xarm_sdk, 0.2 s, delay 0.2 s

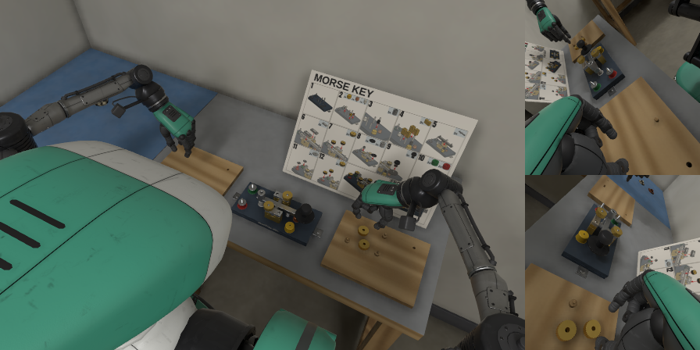R 527 -230 76, 0 0 -100, 18 98 0, 21, tips 15 21 124, 15 71 125, 6 44 74, -10 41 66, -21 39 60. L 502 300 93, 0 0 -100, 6 100 0, 15, tips 15 -25 124, 15 -68 126, 6 -43 74, -10 -40 66, -21 -39 59. Base. Camera -45 -220 849, 58 28 -77, 44 -90 1
right.set_servo_cartesian([526.6, -229.5, 76.5, -179.7, 0.1, 169.4])
right.set_gripper_position(184)
right.move_thumb(14.9, 21.5, 124.2)
right.move_index(15.3, 71.1, 125.2)
right.move_middle(6.2, 43.5, 74.3)
right.move_ring(-10.0, 40.5, 66.0)
right.move_little(-21.4, 39.2, 60.1)
left.set_servo_cartesian([501.6, 300.5, 93.2, 179.7, -0.1, 176.5])
left.set_gripper_position(137)
left.move_thumb(14.7, -25.4, 124.4)
left.move_index(14.9, -68.5, 125.6)
left.move_middle(6.4, -43.1, 74.0)
left.move_ring(-10.1, -40.0, 65.9)
left.move_little(-21.1, -39.5, 59.0)
base.move(0.0, 0.0, 0.0)

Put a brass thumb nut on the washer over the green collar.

right.set_servo_cartesian([526.1, -229.3, 63.1, -179.7, 0.1, 169.4])
right.set_gripper_position(178)
right.move_thumb(15.0, 21.8, 124.3)
right.move_index(15.1, 71.1, 124.6)
right.move_middle(5.8, 43.6, 74.7)
right.move_ring(-10.0, 40.8, 65.9)
right.move_little(-21.2, 39.2, 60.3)
left.set_servo_cartesian([501.5, 300.4, 93.3, 179.7, -0.1, 176.5])
left.set_gripper_position(134)
left.move_thumb(14.6, -25.2, 124.4)
left.move_index(14.7, -68.3, 125.6)
left.move_middle(6.3, -43.2, 74.2)
left.move_ring(-10.1, -39.7, 65.2)
left.move_little(-20.9, -39.5, 59.1)
base.move(0.0, -0.2, 0.0)
